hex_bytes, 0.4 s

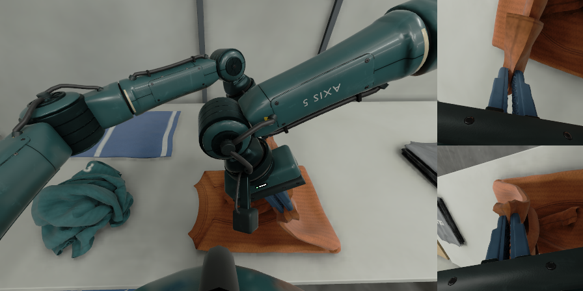R 120 317 189, 55 84 -1, -84 55 0, 4. L 126 316 401, 53 85 1, -85 53 3, 7. Base. Head 0 42. Camera 1335, 0 67 74, 100 0 0

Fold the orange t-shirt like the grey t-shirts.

7FAA858228A3806800FD6806A7C82B8968037F4EF0800800800800800
